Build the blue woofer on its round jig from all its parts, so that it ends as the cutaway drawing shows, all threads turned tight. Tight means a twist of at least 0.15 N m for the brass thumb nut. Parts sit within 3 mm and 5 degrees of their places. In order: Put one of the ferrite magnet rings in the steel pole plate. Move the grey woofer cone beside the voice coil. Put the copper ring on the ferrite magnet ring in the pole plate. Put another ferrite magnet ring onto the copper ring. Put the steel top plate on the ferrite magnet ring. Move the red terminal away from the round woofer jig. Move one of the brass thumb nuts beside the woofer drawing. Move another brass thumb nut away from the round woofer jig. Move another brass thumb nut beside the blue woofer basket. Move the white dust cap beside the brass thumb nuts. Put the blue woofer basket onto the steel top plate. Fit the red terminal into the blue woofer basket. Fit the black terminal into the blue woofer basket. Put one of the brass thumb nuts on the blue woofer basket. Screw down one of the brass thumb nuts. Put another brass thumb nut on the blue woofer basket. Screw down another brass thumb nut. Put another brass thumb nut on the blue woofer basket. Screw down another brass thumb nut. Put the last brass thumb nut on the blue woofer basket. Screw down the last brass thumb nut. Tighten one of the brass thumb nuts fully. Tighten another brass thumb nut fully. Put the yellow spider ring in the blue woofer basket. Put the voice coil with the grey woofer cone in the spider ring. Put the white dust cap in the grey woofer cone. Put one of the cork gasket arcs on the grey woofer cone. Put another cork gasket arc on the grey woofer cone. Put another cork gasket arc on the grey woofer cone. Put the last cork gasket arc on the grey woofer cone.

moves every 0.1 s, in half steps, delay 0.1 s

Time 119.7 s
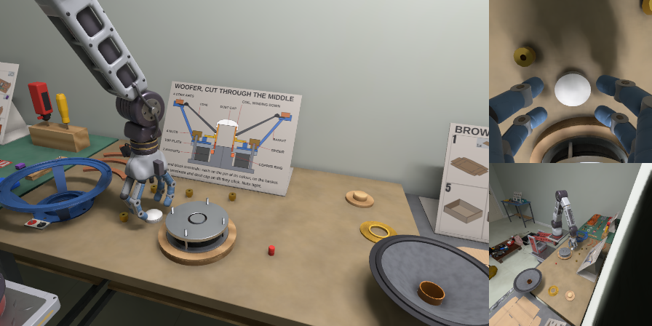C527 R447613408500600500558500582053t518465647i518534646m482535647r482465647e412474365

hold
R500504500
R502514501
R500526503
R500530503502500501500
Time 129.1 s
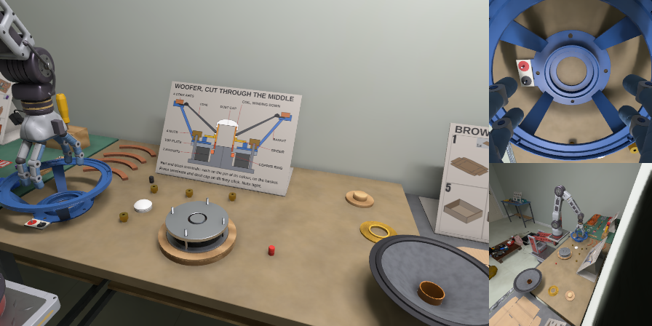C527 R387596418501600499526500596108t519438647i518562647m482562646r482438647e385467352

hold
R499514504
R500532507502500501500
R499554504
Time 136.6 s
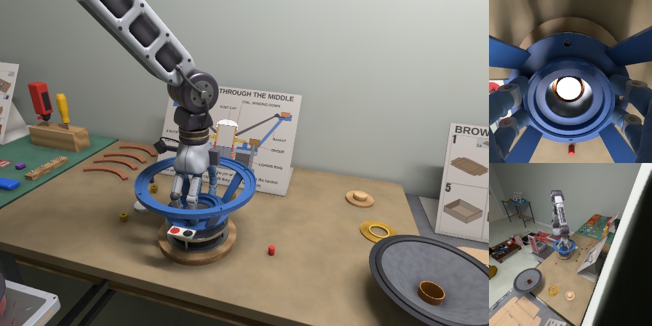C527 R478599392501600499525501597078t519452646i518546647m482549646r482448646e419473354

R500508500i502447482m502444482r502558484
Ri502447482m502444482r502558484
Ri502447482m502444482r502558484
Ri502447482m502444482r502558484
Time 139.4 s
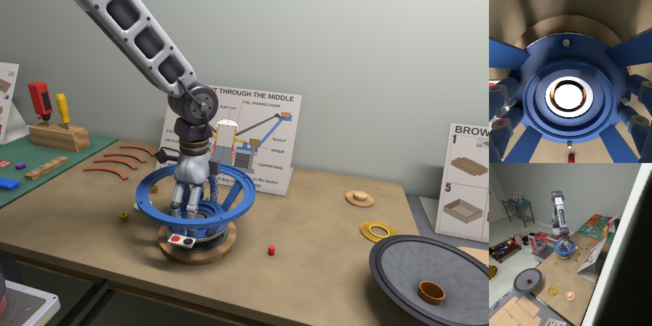C527 R478605392501600499525500597109t519439646i518565646m482561647r482438646e422475356

R500478500
R500454500
R500436500
R500422500
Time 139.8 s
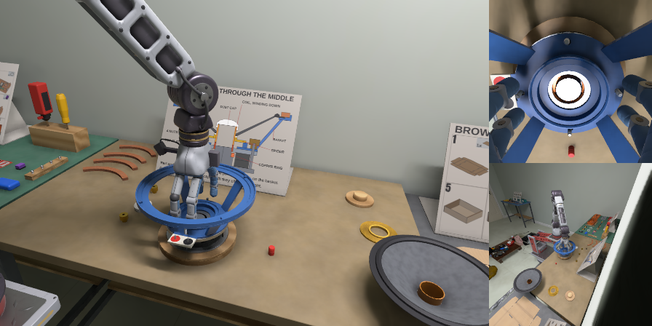C527 R478598392501600499525501597105t519440646i518561646m482560647r482439646e419473355

R500422500
R500436500
R500460500
R500482500
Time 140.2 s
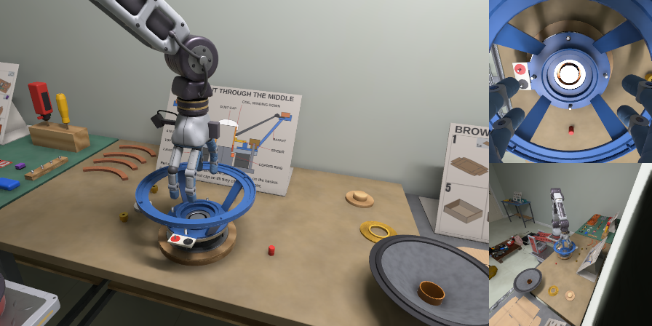C527 R478583392501600499525501597105t519440646i518561646m482560647r482439646e412470349

hold
hold
hold
R512498497500514500500t500502500i500495500m500497499r500504500
R526496495500530500500t500506500i500491500m500494499r500508500
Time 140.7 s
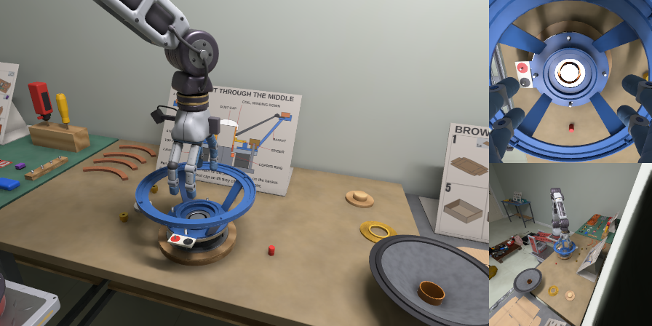C527 R478582392501600499525501597105t519440646i518561646m482560647r482439646e411469349

R543492492499552502500t500509500i500489501m500491500r500510500
R556490489499570502500t500510500i500489500m500490500r500511500
R565490486500578500500t500507500i500489500m500489500r500511500
R567492487498580499500t500505500i500488500m500489500r500511500
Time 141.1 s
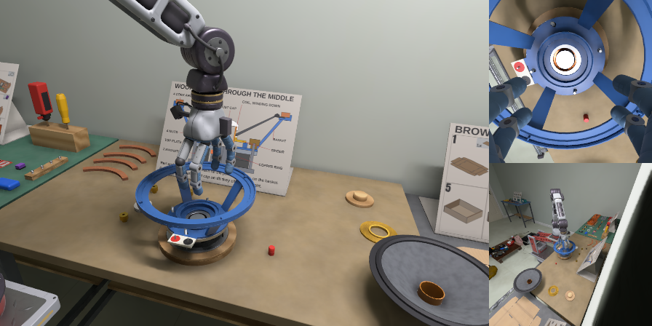C527 R486581391500600498557502582084t519449646i518550646m482551646r482450646e416471350

R567494487497580500500t500505500i500488500m500489500r500511500
R567496487497580500500t500507500i500488500m500489500r500512500
R567498487498580499500t500508500i500489500m500489500r500512500
R567502487497582498500t500508500i500489500m500488500r500512500
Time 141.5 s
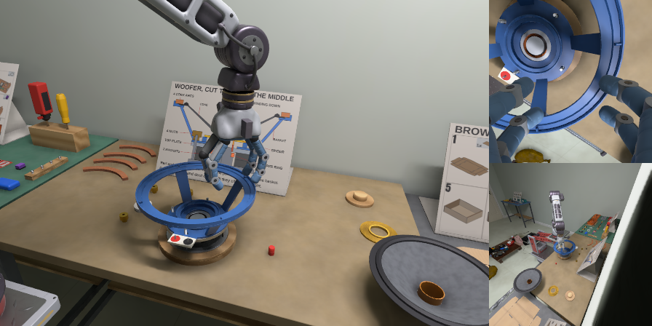C527 R500579388498600498592502538063t519457646i518535646m482538646r482463646e425475352

R567506487497582498500t500509500i500489500m500488500r500512500
R567508487497580498500t500510500i500496500m500490500r500505500
R565512486498578499500t500511500i500496500m500496500r500505500
R561522488498574499500t500511500m500497500
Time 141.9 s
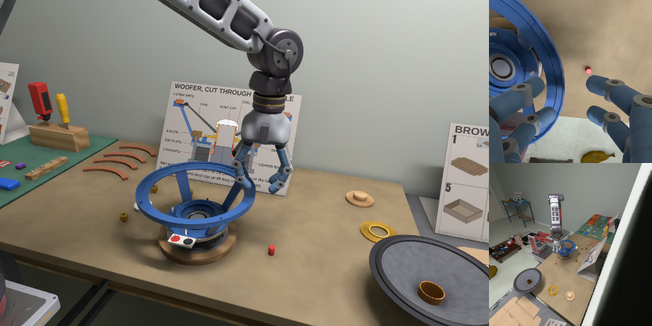C527 R514580386498600497598501480040t519468646i518524646m482524646r482476646e436480353

R544544491498554499500t500507498i500487496m500488496r500513496
R525566496498532499500t500499500i500499500m500499500r500501500
R510576497498514499500t500501501m500501501
R503580500t500507499i500493498m500493498r500507498
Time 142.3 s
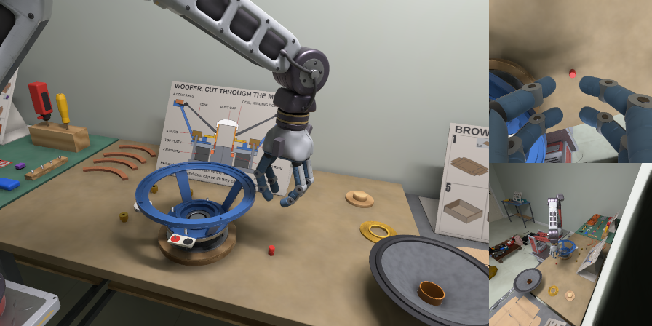C527 R523588384497600497582501443023t519477645i518516645m482516645r482484645e445487355

R500580500t500519494i500476490m500476490r500524490
R500578500t500500501i500503501m500503501r500497501
R498566499
R500548500
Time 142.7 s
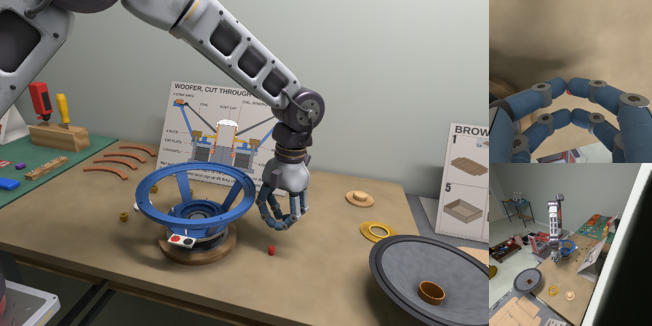C527 R524605384497600497581501442001t519489643i518506641m482507642r482493642e451492357

R500526500
Rt500499500
hold
hold
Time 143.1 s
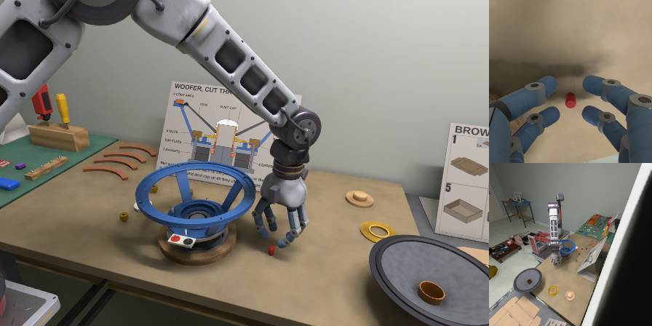C527 R524612384497600497582500442025t519479647i518521646m482521647r482480646e454495358

hold
R498512499501500498500
R498524499
R498528499
R498524499
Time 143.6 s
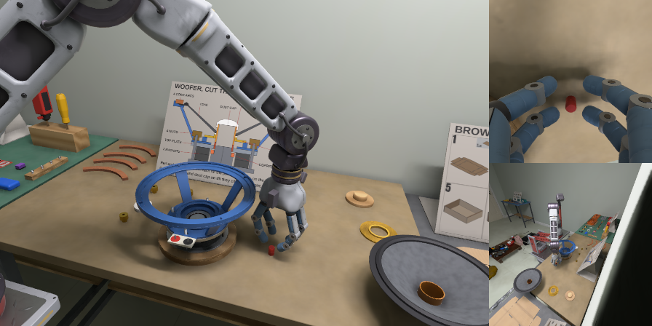C527 R524615384498600497582500442026t519479647i518521646m482521647r482480646e454495358

R498514499
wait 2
Rt500502500i500499500m500498500r500501500
Rt500506500i500496500m500495500r500505500
hold
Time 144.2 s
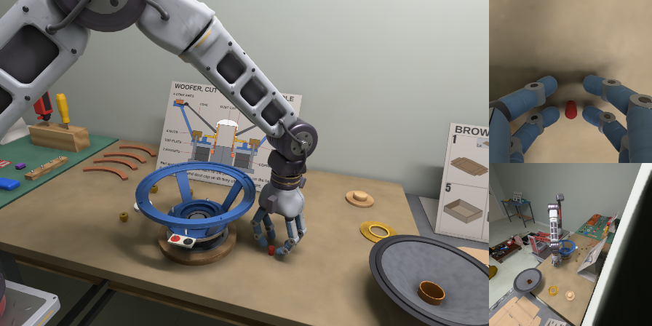C527 R523617384498600497582500442025t519480647i518521646m482520647r482480646e455497359

Rt500506500i500496500m500495500r500505500
Rt500506500i500496500m500495500r500505500
Rt500506500i500496500m500495500r500505500
Rt500506500i500496500m500495500r500505500
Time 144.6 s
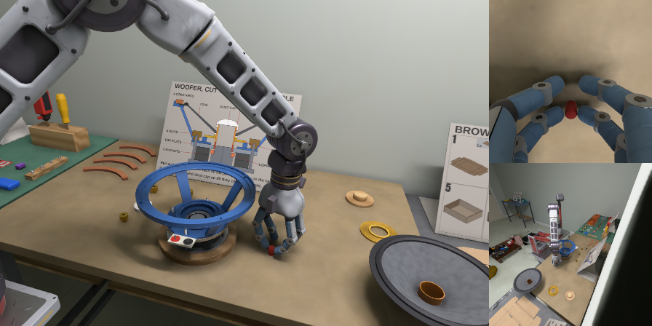C527 R523617384498600497582500442012t519488647i518516646m482514647r482485647e455497359

Rt500506500i500496501m500500499r500499500
Ri500496500m500500499r500499499
Ri500495500
Ri500494500
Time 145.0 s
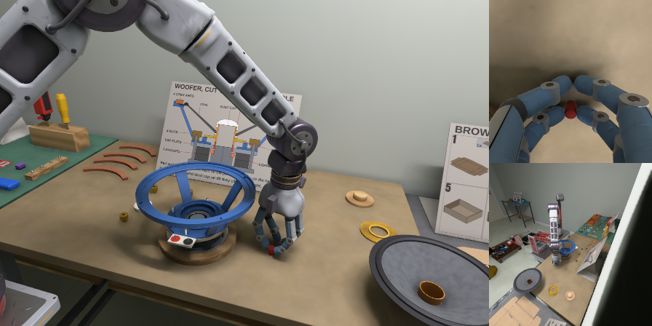C527 R523617384498600497582500442001t519495647i518511647m482514647r482485647e455497359

Ri500495500
Rt500503498i500497498m500498499r500502499
Rt500507497i500493496m500492498r500507498
Rt500507497i500492496m500492497r500508497
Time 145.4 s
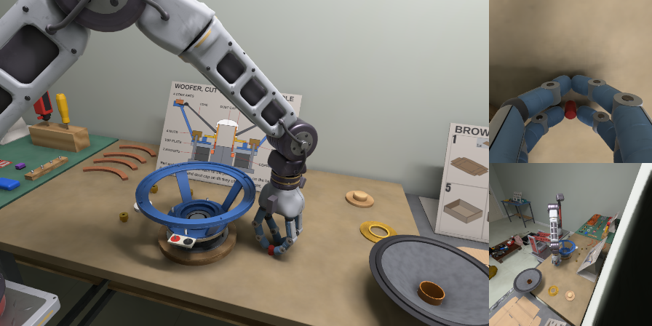C527 R523617384498600497582500442000t519495647i518508647m482514646r482485646e455497359

hold
Rm500493497
hold
R500496500
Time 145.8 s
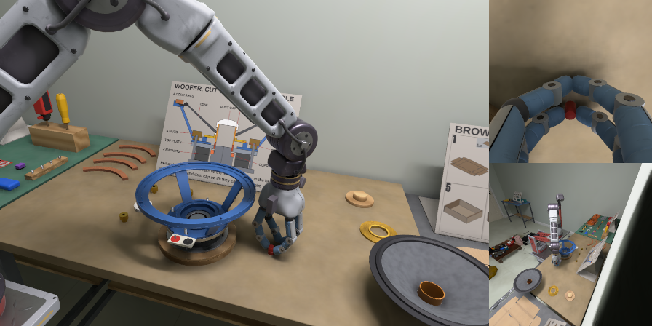C527 R523617384498600497582500442000t519496646i518508647m482512646r482486646e455497359

R500486500
R500476500
R500470500
R500474500
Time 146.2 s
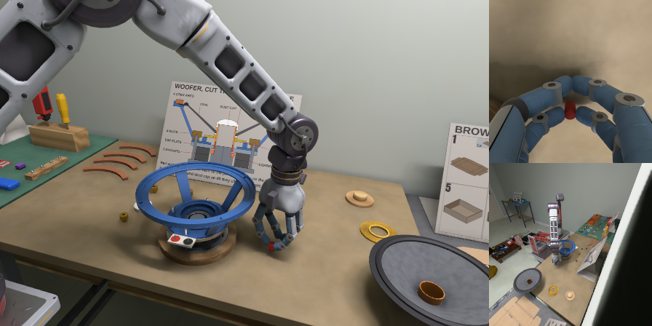C527 R523614384498600497582500442000t519496646i518508647m482512646r482486646e454495358

R500486500
hold
hold
R502484501
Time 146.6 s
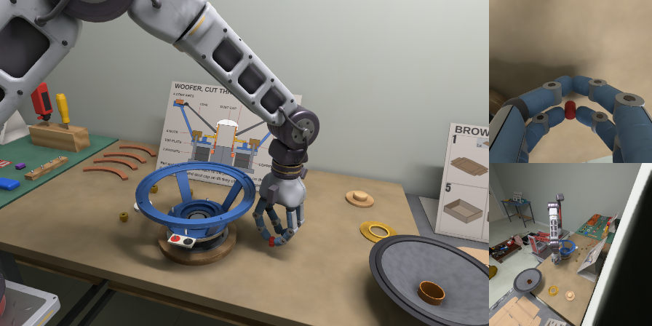C527 R523611384498600497582500442000t519496646i518508647m482512646r482486646e453494358

R502464501
R500430500
R497406500
R486390499500498500500
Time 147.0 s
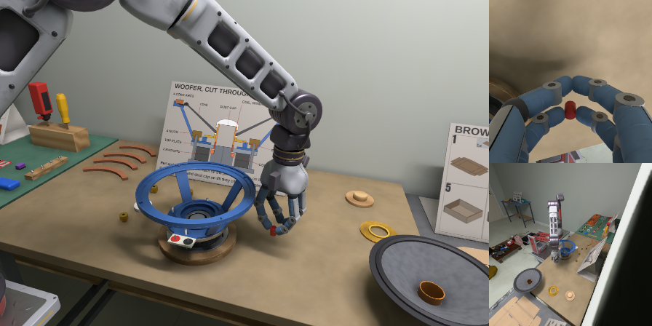C527 R523601384498600497582500442000t519496646i518508647m482512646r482486646e450491357

R468392499500496500500
R441412496500492500500
R415442494499490502500
R393472493499488502500
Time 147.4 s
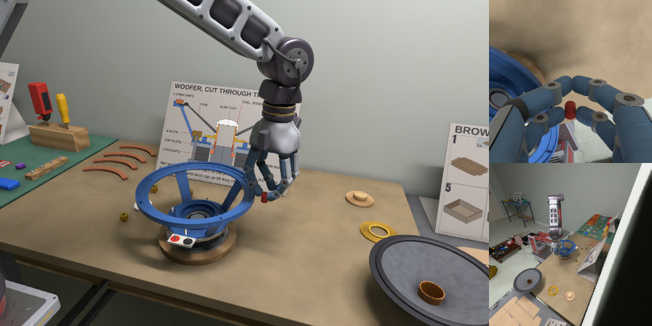C527 R514581383499600497584500445000t519496646i518508647m482512646r482486646e438481353

R383494493499488502500
R382516494499486502500
R385530494499486502500
R393538493499488502500
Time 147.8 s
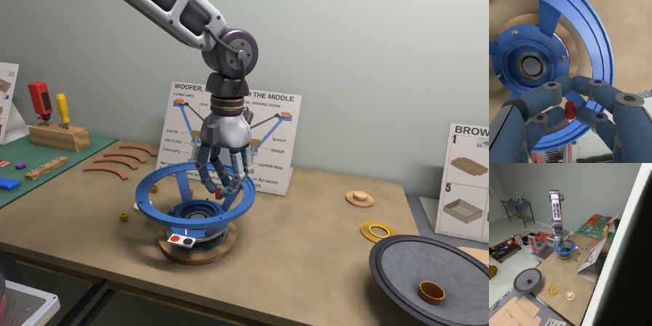C527 R491581381499600496589499454000t519496646i518508647m482512646r482486646e420472348

R406542492499490502500
R438556493
R466566492
R484558488
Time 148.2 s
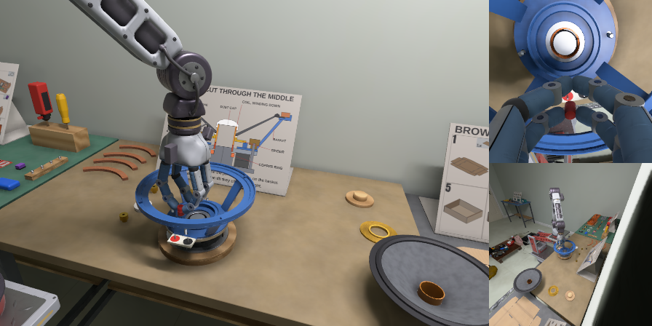C527 R474592379499600496591499459000t519496646i518508647m482512646r482486646e411469346

R489540482500498500500
R495520486
hold
hold
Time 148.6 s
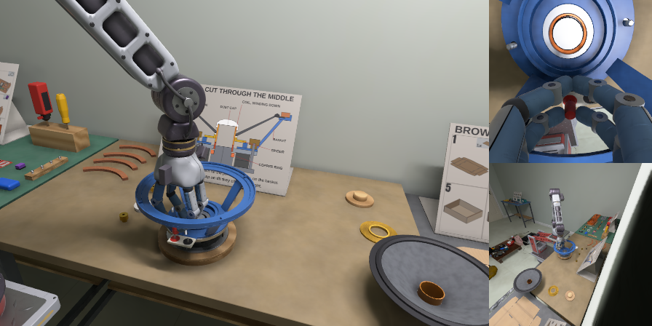C527 R472599377499600496591500460000t519496646i518508647m482512646r482486646e414470348

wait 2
R498500499
R498502496
R500506497
R500508500
R500508500
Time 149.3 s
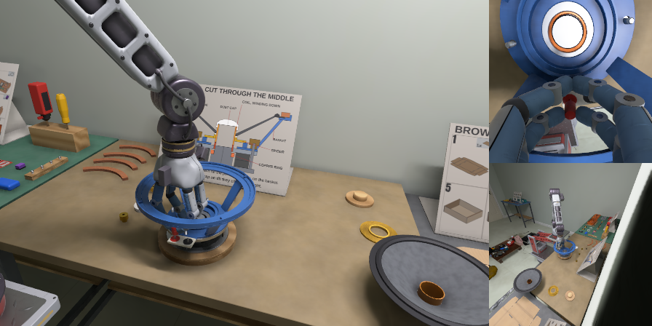C527 R472599376499600496591500460000t519496646i518508647m482512646r482486646e414470348

R498506499
hold
hold
hold
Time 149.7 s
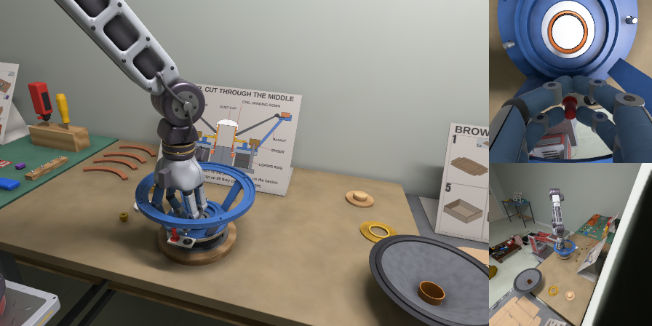C527 R472601376498600495592499460000t519496646i518508647m482512646r482486646e415470348

Rt500504498i500494497m500494498r500506498
Rt500497499i500500498m500499499r500502499
Rt500489500i500507500m500504500r500498500
Rt500487501i500509501m500505501r500496501
Rt500490501i500508501m500505501r500496501
Rt500496500m500504501
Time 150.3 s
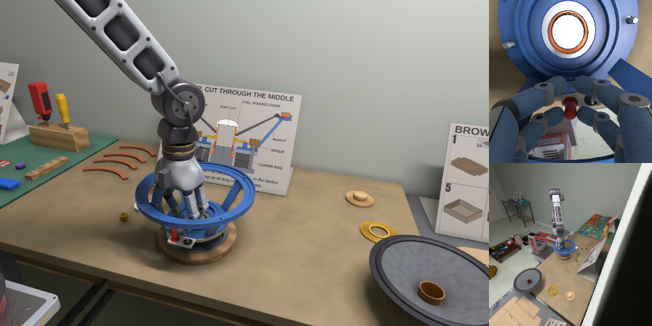C527 R472601376498600495591500460010t519487647i518513646m482515646r482485646e415470348

Rm500504500r500497500
Rr500497501
R500500500m500503500r500497501
R500496500r500496501
R500492500
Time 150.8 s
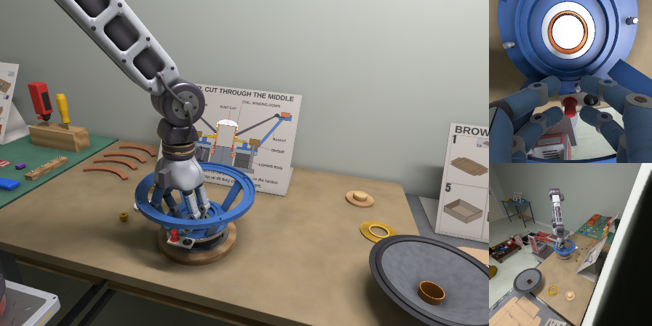C527 R472601376498600495592499460019t519483647i518517647m482518646r482483647e415470348

R497488500
R497490500r500498500
Rm500499500r500499500
Rm500498500
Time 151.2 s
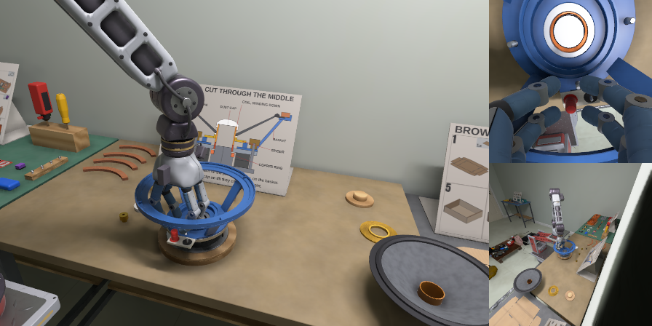C527 R472599376499600495591500460019t519483647i518517647m482520647r482481647e414470347

hold
Rr500500499
Rt500503500i500497500m500497500r500504500
R498500499t500505500i500495500m500495500r500505500
R500502497t500505500m500495500
R500506497t500505500i500495500m500495500r500505500
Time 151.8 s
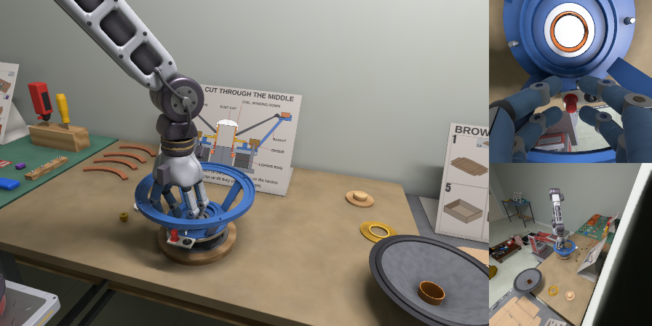C527 R472599376498600496591500460014t519485647i518515647m482516647r482484647e413470347

R500508500t500505500i500495500m500495500r500505500
R500508500t500505500i500495500m500495500r500505500
R500508500t500505500i500495500m500495500r500505500
R500508500t500504500i500495500m500499500r500503500
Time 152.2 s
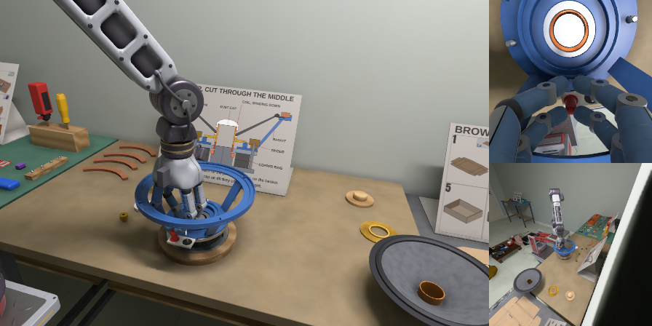C527 R472600376498600496591500460001t519492647i518509647m482510647r482489647e414470348

R500508500t500502499i500496498m500496498r500505498
Rt500504497i500492496m500491496r500509496
R500502500
R500496500502500501500
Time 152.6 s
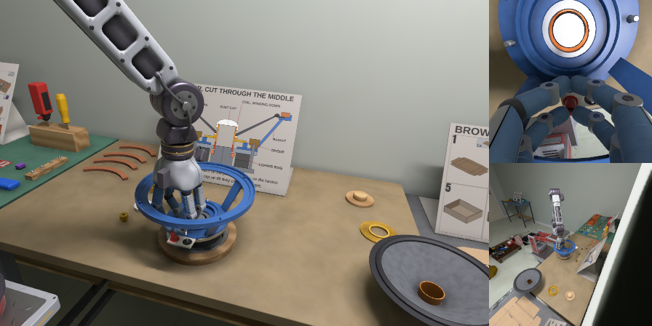C527 R472600376498600495591500460000t519494646i518506646m482509646r482491647e415470348

R500490500t500505498
R500484500t500506498i500492496m500490496r500509496
R500484500t500505498i500493497m500493497r500507497
R500492500t500506498i500492496m500493497r500507497
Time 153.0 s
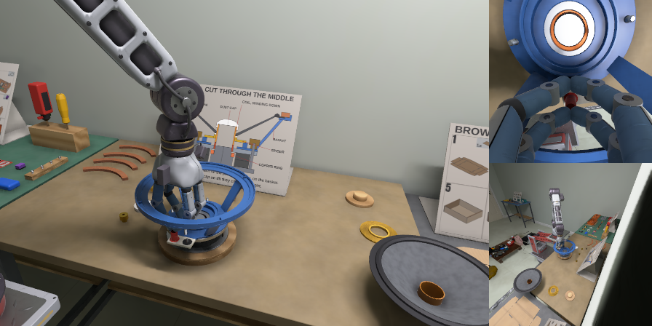C527 R471598376498600496591500460000t519494646i518506646m482506645r482494645e414470347

Rt500507497i500490496m500491496r500509496
Ri500489495m500490496r500510496
Rt500508496i500488494m500489495r500511495
hold
Rr500511495
R502494507t500508496
R507486518498500499500
R509464522
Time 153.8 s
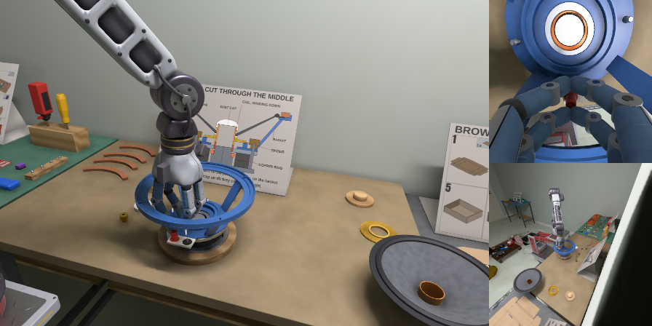C527 R472597377498600496591500460000t519495646i518506646m482505645r482494645e413470347

R506436515
R502426507
R500440503
R502464501
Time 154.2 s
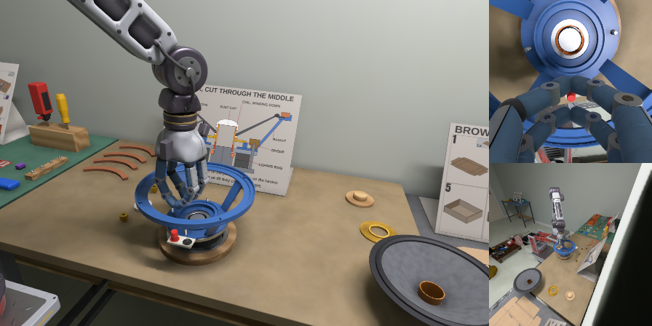C527 R473586380499600495591499460000t519495646i518506646m482505645r482494645e408468345

hold
hold
R500500500
hold
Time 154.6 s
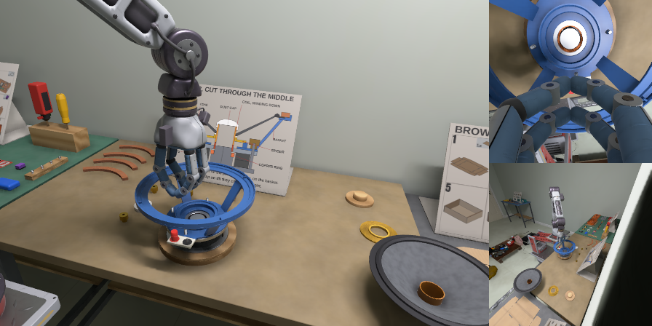C527 R473581380498600495591499460000t519495646i518506646m482505645r482494645e405467343

R496500509t500506497i500490495m500491496r500509496
R489500524500498500500t500497499i500500498m500501499r500500499
R477500550500494500500t500488501i500511501m500512501r500489501
R462498581500490500500t500485501i500515501m500515501r500486501
R451500603502488501500
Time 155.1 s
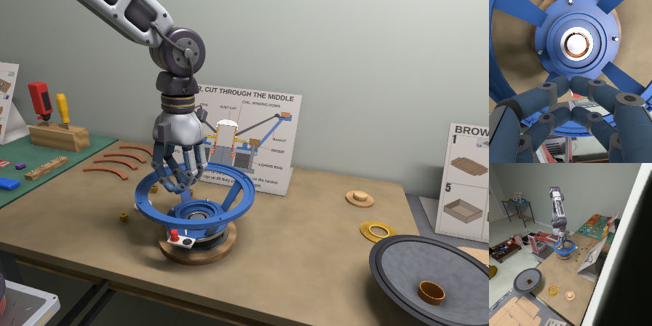C527 R471581385499600495592499461002t519490646i518508645m482508645r482491645e405467345

R446500612502486501500
R447500615502486501500r500497500
R445500617502486501500
R449508609502488501500
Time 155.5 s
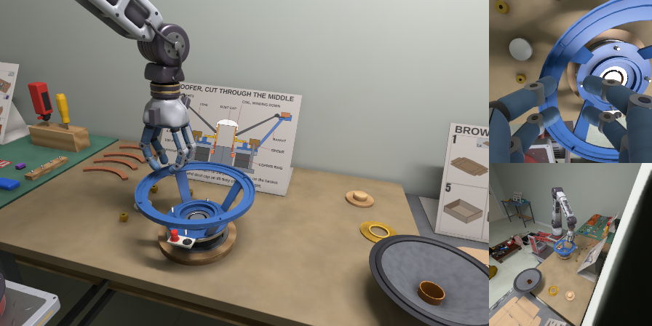C527 R460581407499600495595499470026t519479647i518521646m482520646r482480647e405469353

R454520598502488501500
R457540590503488500500
R457558590503490500500
R456570592502490501500
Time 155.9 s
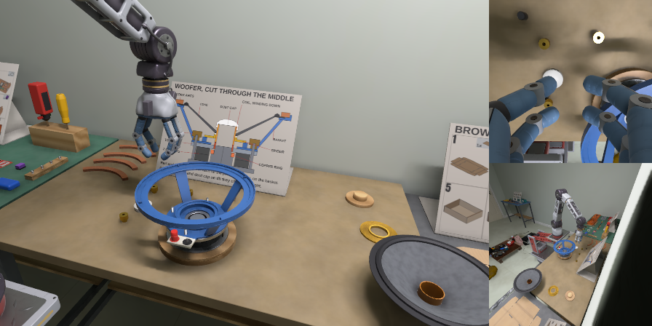C527 R450585428499600495598500479026t519479647i518521646m482521646r482479646e406472365

R458576593502490501500
R457576590502488501500
R459574589503488500500
R467564570503492500500
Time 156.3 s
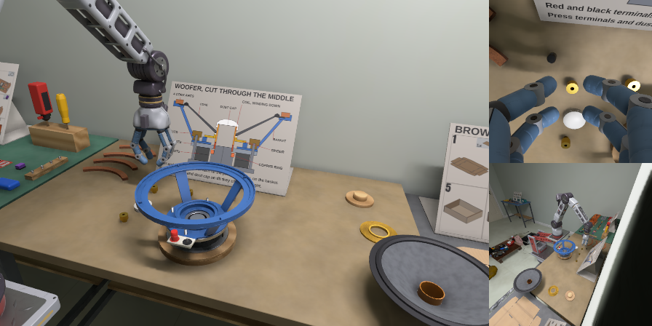C527 R440600448499600495599500486026t519479647i518521646m482521646r482479646e408481383

R482552541
R492532517503498500500
R498514506
R500502500
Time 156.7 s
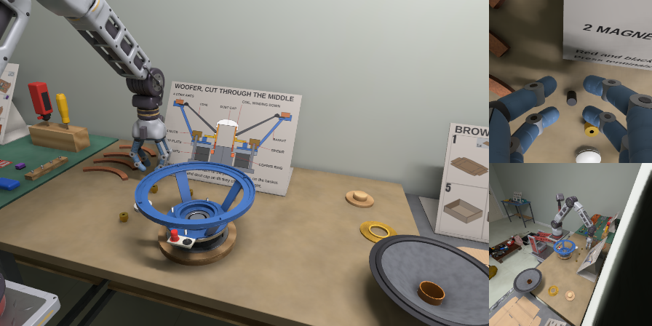C527 R435611458500600496600500490026t519479647i518521646m482521646r482479646e409488393

R501500498500500500500
hold
R500508500
R503520500
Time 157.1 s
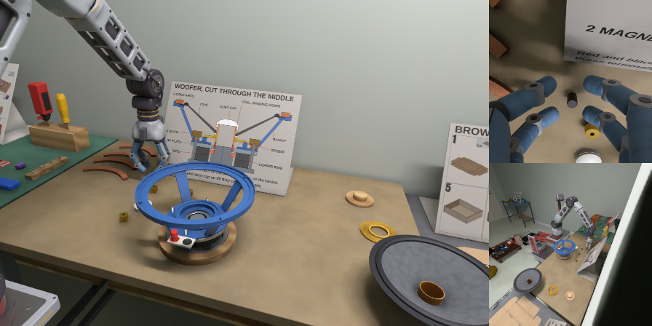C527 R435612458500600496600500491026t519479647i518521646m482521646r482479646e409488393

R504526498499500502500
R502524497
R501518498
hold
